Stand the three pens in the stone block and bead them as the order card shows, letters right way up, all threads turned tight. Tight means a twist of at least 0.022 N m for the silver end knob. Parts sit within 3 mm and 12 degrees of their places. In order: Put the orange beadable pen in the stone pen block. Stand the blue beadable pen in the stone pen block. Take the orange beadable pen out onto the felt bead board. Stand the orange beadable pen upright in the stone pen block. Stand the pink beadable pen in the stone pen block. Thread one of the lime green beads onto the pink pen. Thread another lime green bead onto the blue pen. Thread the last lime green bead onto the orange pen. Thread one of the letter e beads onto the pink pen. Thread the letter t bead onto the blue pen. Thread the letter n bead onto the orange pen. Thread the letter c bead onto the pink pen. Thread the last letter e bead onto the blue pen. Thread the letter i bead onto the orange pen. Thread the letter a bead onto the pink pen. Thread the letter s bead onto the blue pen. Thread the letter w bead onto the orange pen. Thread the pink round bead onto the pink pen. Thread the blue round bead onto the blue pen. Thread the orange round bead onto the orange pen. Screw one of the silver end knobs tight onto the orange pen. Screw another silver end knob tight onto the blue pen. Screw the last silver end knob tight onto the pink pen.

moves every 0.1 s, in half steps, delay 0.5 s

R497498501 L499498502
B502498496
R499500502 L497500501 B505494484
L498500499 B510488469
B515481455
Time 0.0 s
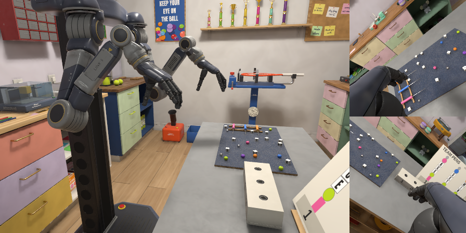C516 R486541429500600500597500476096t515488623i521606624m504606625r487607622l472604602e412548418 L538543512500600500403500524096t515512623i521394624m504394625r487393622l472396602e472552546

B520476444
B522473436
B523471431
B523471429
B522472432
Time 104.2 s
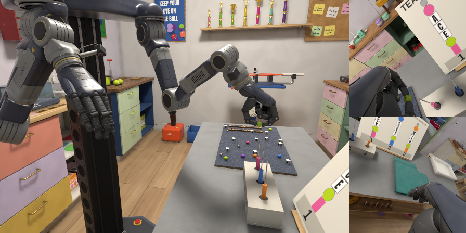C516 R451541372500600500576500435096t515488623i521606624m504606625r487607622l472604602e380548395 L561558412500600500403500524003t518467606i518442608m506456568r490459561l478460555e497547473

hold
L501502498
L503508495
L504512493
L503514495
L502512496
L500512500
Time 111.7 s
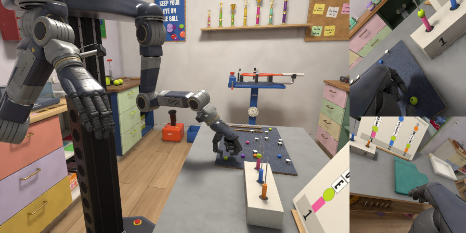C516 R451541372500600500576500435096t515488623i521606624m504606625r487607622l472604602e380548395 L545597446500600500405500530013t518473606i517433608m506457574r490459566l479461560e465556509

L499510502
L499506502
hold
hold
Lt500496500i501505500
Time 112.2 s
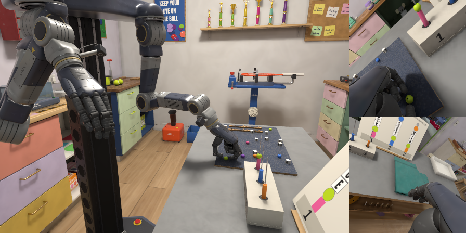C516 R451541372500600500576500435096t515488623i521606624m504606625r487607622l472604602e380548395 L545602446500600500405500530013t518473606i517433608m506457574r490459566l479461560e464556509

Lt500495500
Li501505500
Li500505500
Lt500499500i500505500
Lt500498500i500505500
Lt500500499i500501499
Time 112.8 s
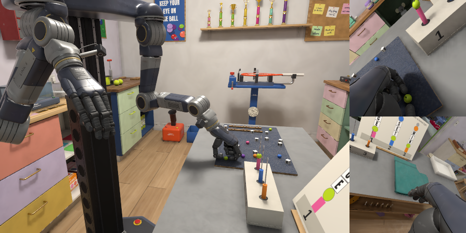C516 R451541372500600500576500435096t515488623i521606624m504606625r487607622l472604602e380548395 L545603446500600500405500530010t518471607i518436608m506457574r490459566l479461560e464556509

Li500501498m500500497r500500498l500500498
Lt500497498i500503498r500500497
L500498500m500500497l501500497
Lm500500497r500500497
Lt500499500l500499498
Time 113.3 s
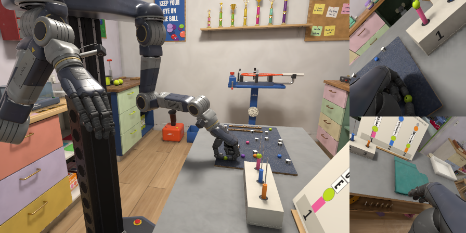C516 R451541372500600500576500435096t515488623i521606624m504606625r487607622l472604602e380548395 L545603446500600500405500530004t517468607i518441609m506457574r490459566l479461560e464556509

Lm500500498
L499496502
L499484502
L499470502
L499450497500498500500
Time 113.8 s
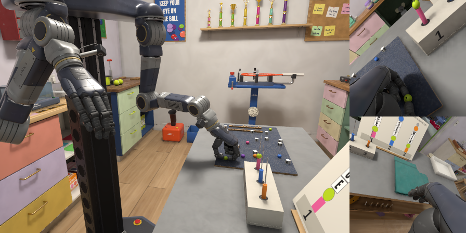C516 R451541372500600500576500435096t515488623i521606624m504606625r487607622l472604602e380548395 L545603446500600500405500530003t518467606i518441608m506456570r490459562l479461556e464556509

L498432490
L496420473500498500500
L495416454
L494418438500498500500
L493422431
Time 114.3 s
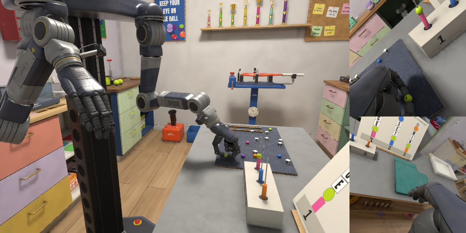C516 R451541372500600500576500435096t515488623i521606624m504606625r487607622l472604602e380548395 L545598446500600500405500530003t518467607i518441608m507456568r490459561l478460555e464556509

L492428426500498500500
L493432422500496500500
L497436419
L502438418499498502500
L514444417499498502500
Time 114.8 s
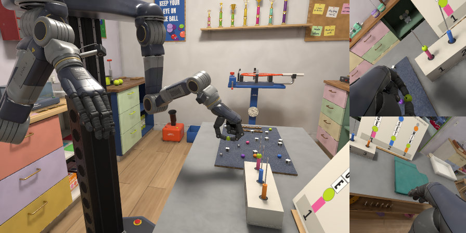C516 R451541372500600500576500435096t515488623i521606624m504606625r487607622l472604602e380548395 L544576434500600500404500528003t518467607i518441608m507456568r490459561l478460555e474557501

L526454416500498500500
L540472428500498500500
L548490442
L542510459498498499500
L531522471
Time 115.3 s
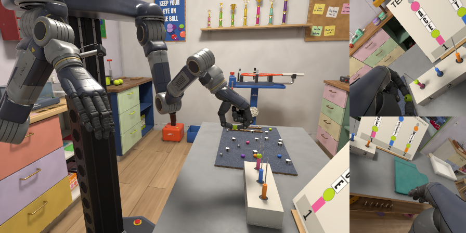C516 R451541372500600500576500435096t515488623i521606624m504606625r487607622l472604602e380548395 L544559411500600500403500526003t518467607i518441608m507456568r490459561l478460555e489552480

L517522484
L507516495
L502512501
hold
L499502502
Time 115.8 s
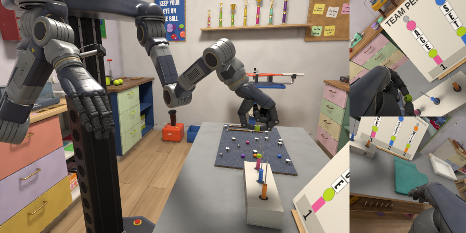C516 R451542372500600500576500435096t515488623i521606624m504606625r487607622l472604602e380548396 L555556394500600501403499524003t518467607i518441608m507456568r490459561l478460555e499541464

hold
hold
hold
L502504501
L504510497t500498498i500503499
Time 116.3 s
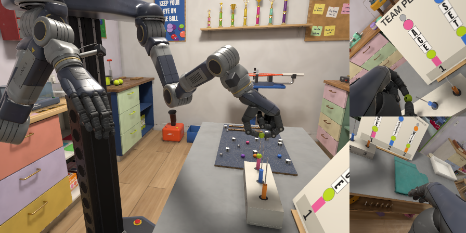C516 R451541372500600500576500435096t515488623i521606624m504606625r487607622l472604602e380548396 L556559392500600500403500524003t518467607i518441608m507456568r490459561l478460555e499540463

L505512496
L505512496
L504514497
L500512500
L499510502
L499506502
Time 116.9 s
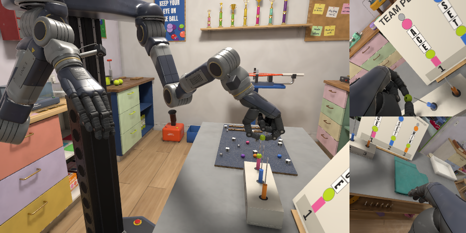C516 R451541372500600500576500435096t515488623i521606624m504606625r487607622l472604602e380548396 L557561391500600500403500524003t518467606i518441608m507456568r490459561l478460555e499540463

hold
L501500503
hold
hold
hold
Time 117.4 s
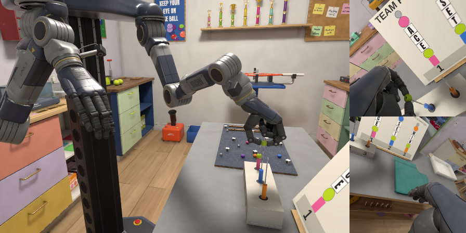C516 R451541372500600500576500435096t515488623i521606624m504606625r487607622l472604602e380548396 L558564390500600500403500524003t518467606i518441608m507456568r490459561l478460555e499540463

L498508504
L498520504
L499532502
L499538502
L498542504
L499542502
L499536502
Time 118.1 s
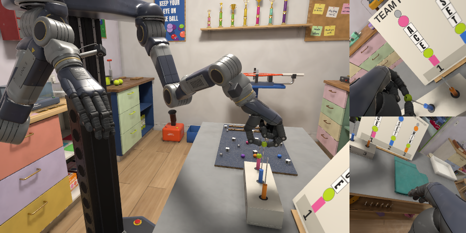C516 R451541372500600500576500435096t515488623i521606624m504606625r487607622l472604602e380548396 L558565391500600500403500524003t518467606i518441608m507456568r490459561l478460555e499541464

L499528502
L499520502
L499512502
hold
L501500503
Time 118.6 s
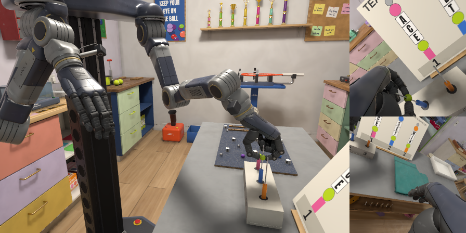C516 R451541372500600500576500435096t515488623i521606624m504606625r487607622l472604602e380548396 L558576390500600500403500524003t518467606i518441608m507456568r490459561l478460555e497543466

L501500503
hold
hold
Lt500499500i500502499
Lt501500500i500501500
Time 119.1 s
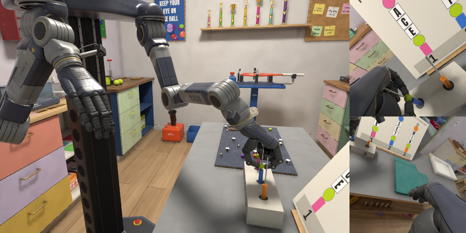C516 R451541372500600500576500435096t515488623i521606624m504606625r487607622l472604602e380548396 L558581390500600500403500524003t518467606i518441608m507456568r490459561l478460555e496543467

Lt500502500i500498500
Lt500503500i500497500
Lt499504501i499496499
Lt499505500i499494499m500500502r500500501l500500501
Lt499503500m500500504r500500502l500500502
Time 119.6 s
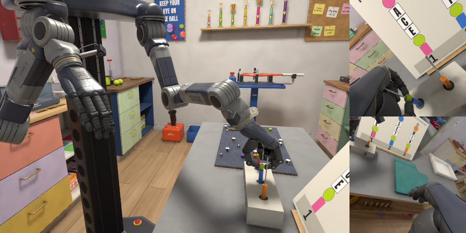C516 R451541372500600500576500435096t515488623i521606624m504606625r487607622l472604602e380548396 L558581390500600500403500524003t518467606i518441608m507456568r490459561l478460555e497543467

Li500498500m500500504
Lm500500503r500500502l500500502
Lm500500502r500500502
Lr500500502
Lr500500502l501501501
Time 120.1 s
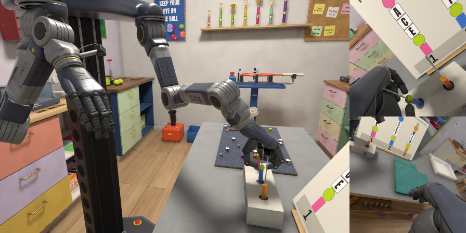C516 R451541372500600500576500435096t515488623i521606624m504606625r487607622l472604602e380548396 L558581390500600500403500524012t517472606i517435607m507457569r490459562l478460556e497543467

L498490504
L498476504
L499456502
L499436502
L500418504
L503404511
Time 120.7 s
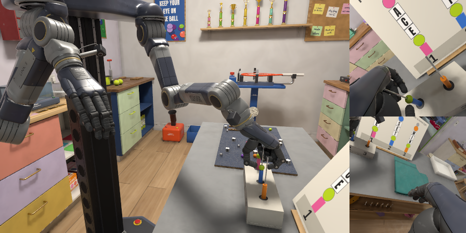C516 R451541372500600500576500435096t515488623i521606624m504606625r487607622l472604602e380548396 L558581390500600500403500524013t517473606i518434608m506457574r490459566l479461559e497543467

L515412532500498500500
L527436564500496500500
L538464587502494501500
L542488596502492501500
L544502597500492500500
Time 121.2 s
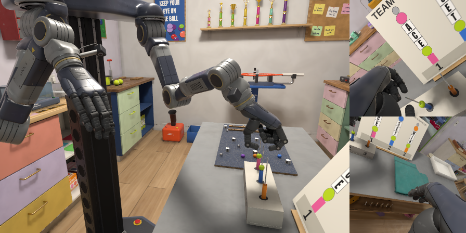C516 R451541372500600500576500435096t515488623i521606624m504606625r487607622l472604602e380548396 L558565391500600500403500524013t517473606i518434608m506457574r490459566l479461559e498541464

L543510599500492500500
L543512599500492500500
L544514597500492500500
L544518597500494500500
L544520597500492500500
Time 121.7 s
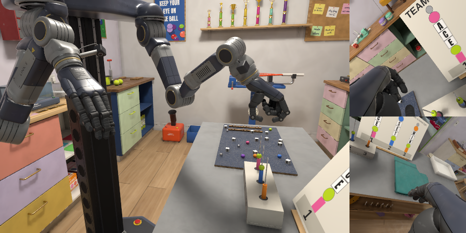C516 R451541372500600500576500435096t515488623i521606624m504606625r487607622l472604602e380548396 L567553411500600500402500519013t517473606i518434608m506457574r490459566l479461559e501542468

L542522596500492500500
L540524596501492498500
L540526596501492498500
L541528594500492500500
L541530594500492500500
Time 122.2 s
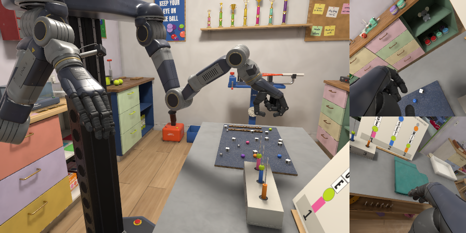C516 R451541372500600500576500435096t515488623i521606624m504606625r487607622l472604602e380548396 L579557437500600500401500512013t517473606i518434608m506457574r490459566l479461559e500548480

L541532594500492500500
L541532594500492500500
L541530594501492498500
L539532593501492498500
L539532593501492498500
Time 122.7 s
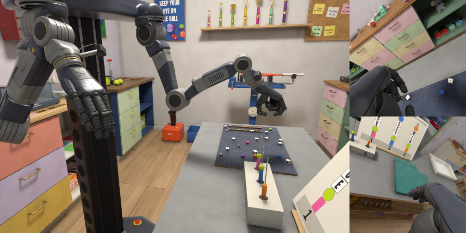C516 R451541372500600500576500435096t515488623i521606624m504606625r487607622l472604602e380548396 L591565463500600500400500504013t517473606i518434608m506457574r490459566l479461559e500550487

L539530593501492498500
L541530594501492498500
L539534593500492500500
L539534590500492500500
L537538585501492498500
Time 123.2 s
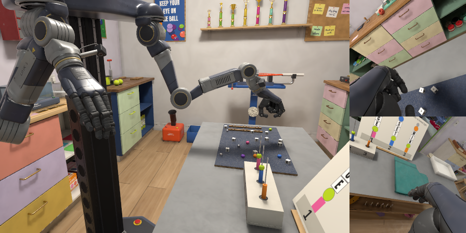C516 R451541372500600500576500435096t515488623i521606624m504606625r487607622l472604602e380548396 L602574489500600500400500497013t517473606i518434608m506457574r490459566l479461559e503550493

L530544572501494498500
L523546555501494498500
L516546538501494498500
L509538523
L503524511501498498500
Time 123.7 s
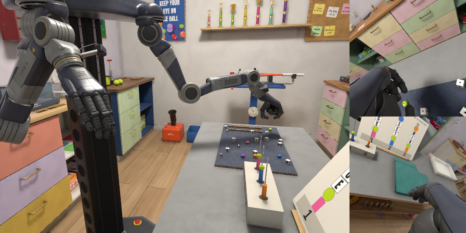C516 R451541372500600500576500435096t515488623i521606624m504606625r487607622l472604602e380548396 L614584514499600500401499489013t517473606i518434608m506457574r490459566l479461559e512545498

L500514504
L498506504
L499502502
hold
hold
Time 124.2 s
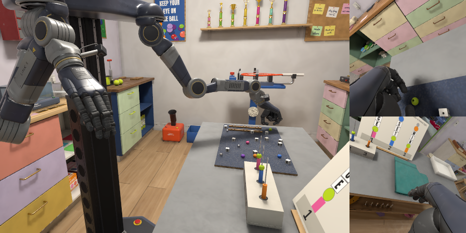C516 R451541372500600500576500435096t515488623i521606624m504606625r487607622l472604602e380548396 L619596526499600500401499485013t517473606i518434608m506457574r490459566l479461559e518541504

hold
hold
hold
L496498498
hold
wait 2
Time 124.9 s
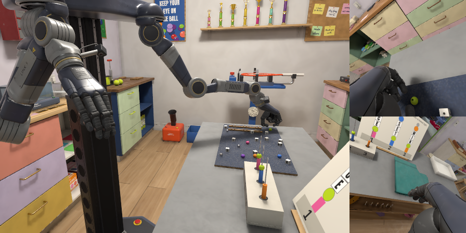C516 R451541372500600500576500435096t515488623i521606624m504606625r487607622l472604602e380548395 L619598527500600500401500485013t517473606i518434608m506457574r490459566l479461559e519541504

L498504499
L498512499
L498516499
L498518499
L497514501
L497510501
hold
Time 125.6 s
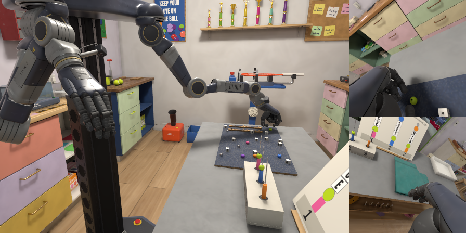C516 R451541372500600500576500435096t515488623i521606624m504606625r487607622l472604602e380548395 L619598526500600500401500485013t517473606i518434608m506457574r490459566l479461559e518541504

hold
Lt500496500i500504500
Lt500495500i500505500
Lt501496500i501505500
Lt501497500i501505500
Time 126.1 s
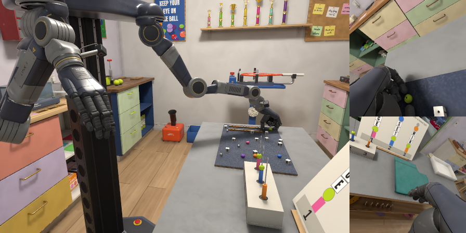C516 R451541372500600500576500435096t515488623i521606624m504606625r487607622l472604602e380548395 L619603526500600500401500485013t517473606i518434608m506457574r490459566l479461559e519541505

Li500505500
Lt500498500i500505500
Lt500501499i500501499
Lt500500498m500500498r500500498l500500498
Lt500497499i500503499m500500497r500500497
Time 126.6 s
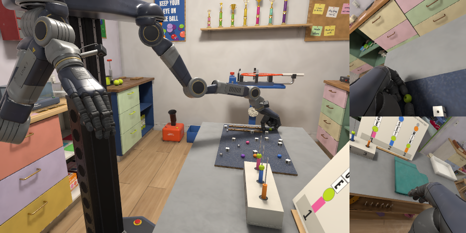C516 R451541372500600500576500435096t515488623i521606624m504606625r487607622l472604602e380548395 L619603526500600500401500485006t517469607i518438608m507457574r490459566l479461559e519541505

Lm500500497l500500497
Lm500500497r500500497
Ll500499498
Lm500500498r499499498
L497496501
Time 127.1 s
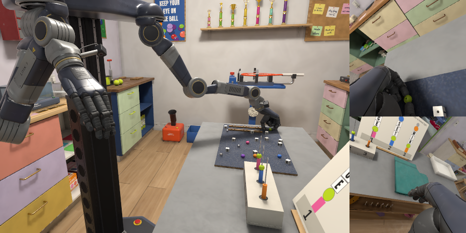C516 R451541372500600500576500435096t515488623i521606624m504606625r487607622l472604602e380548395 L619603526500600500401500485005t518469606i518441608m507457573r490459565l479461559e519541505

L497484501
L498468499
L496446491500504500500
L490430481500506500500
L478428457500506500500
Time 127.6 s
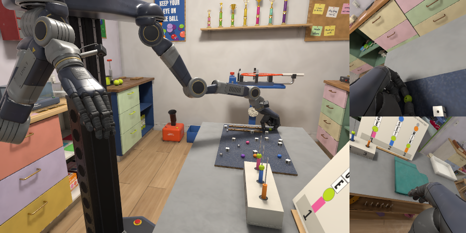C516 R451541372500600500576500435096t515488623i521606624m504606625r487607622l472604602e380548395 L619603526500600500401500485003t517467607i518442608m507456569r490459561l478460555e519541505

L468434431500506500500
L460446416499506502500
L457456410499508502500
L456464407499508502500
L457468405500506500500
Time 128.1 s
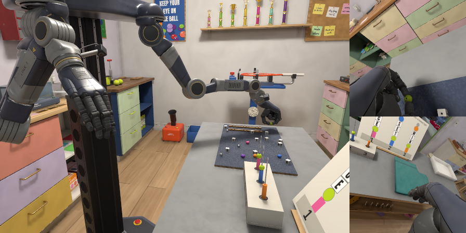C516 R451541372500600500576500435096t515488623i521606624m504606625r487607622l472604602e380548395 L618592524500600500401500487003t517467607i518442609m507456568r490459561l478460555e517542503

L457470405500506500500
L457472405499508502500
L455472404499508502500
L455470404499506502500
L456470407499506502500
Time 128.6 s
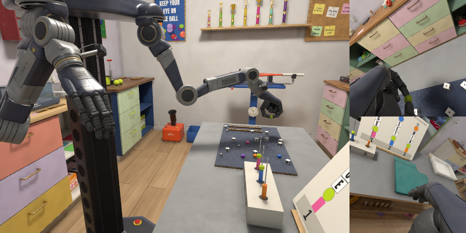C516 R451541372500600500576500435096t515488623i521606624m504606625r487607622l472604602e380548395 L608578502500600500400500493003t517467607i518442609m507456568r490459561l478460555e508548496

L456470407500508500500
L456472407500508500500
L457472405499506502500
L457470405497506501500
L457472405500508500500
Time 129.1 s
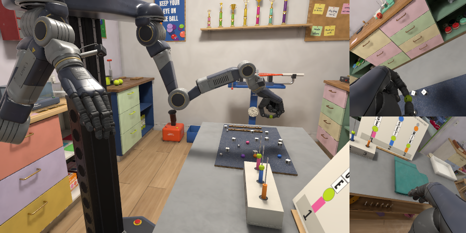C516 R451541372500600500576500435096t515488623i521606624m504606625r487607622l472604602e380548395 L597570475500600500400500499003t517467607i518442609m507456568r490459561l478460555e501550490

L457474405500508500500i501503498
L456476407499508502500e510486472
L456478407499506502500
L457480405500506500500
L455482404498508499500
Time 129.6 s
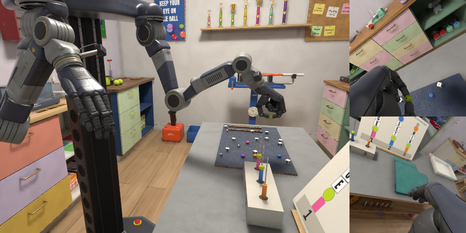C516 R451541372500600500576500435096t515488623i521606624m504606625r487607622l472604602e380548395 L585562449500600500400500506003t517467607i518442609m507456568r490459561l478460555e499549484

L455484404498508499500
L455488404500508500500
L455492404500508500500
L455496404499506502500
L456498407497506501500
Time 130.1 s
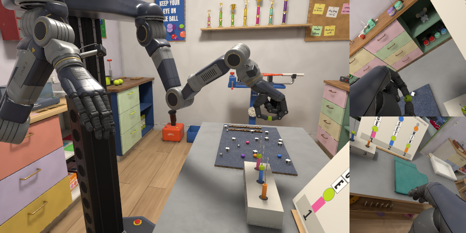C516 R451541372500600500576500435096t515488623i521606624m504606625r487607622l472604602e380548396 L573556422500600500401500512003t517467607i519442608m507456568r490459561l478460555e501545475

L460498413498506499500
L464500422498506499500
L472510440
L478520459500502500500
L489522478500502500500
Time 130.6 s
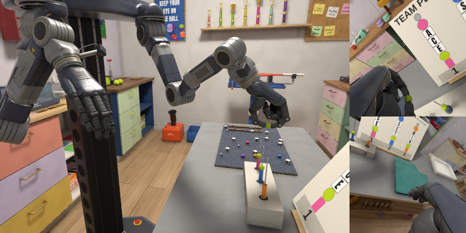C516 R451541372500600500576500435096t515488623i521606624m504606625r487607622l472604602e380548396 L561554395500600501402500519003t517467607i519442608m507456568r490459561l478460555e501538462

L496516491
L498510499
L499504502
hold
L500500504
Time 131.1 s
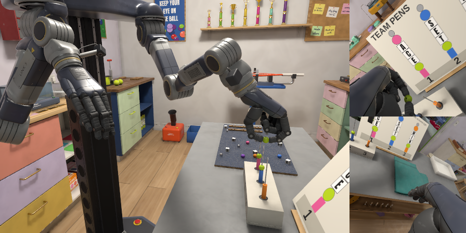C516 R451542372500600500576500435096t515488623i521606624m504606625r487607622l472604602e380548396 L553556375500600501403500523003t517467607i519442608m507456568r490459561l478460555e499530452

hold
hold
hold
hold
L500498504
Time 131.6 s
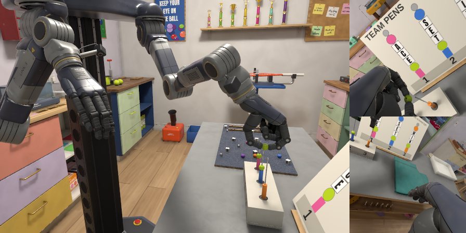C516 R451541372500600500576500435096t515488623i521606624m504606625r487607622l472604602e380548396 L552559374500600500403500524003t517467607i519442608m507456568r490459561l478460555e499530451

L502498505
hold
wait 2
L500504500
L502508496
L505510494
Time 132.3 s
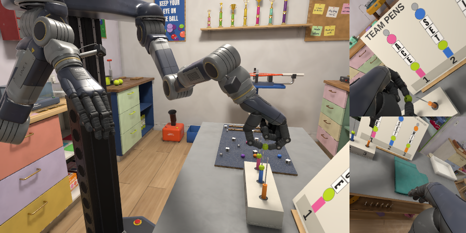C516 R451541372500600500576500435096t515488623i521606624m504606625r487607622l472604602e380548396 L552559374500600500403500524003t517467607i519442608m507456568r490459561l478460555e499530452

L505514494
L504514497
L501512498
L500508500
L499504502
L501502503
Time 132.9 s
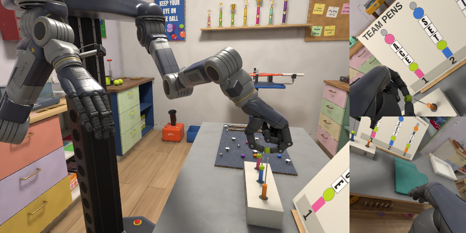C516 R451541372500600500576500435096t515488623i521606624m504606625r487607622l472604602e380548396 L553561373500600500403500524003t517467607i519442608m507456568r490459561l478460555e499530451

L500502504
hold
hold
hold
L499508502
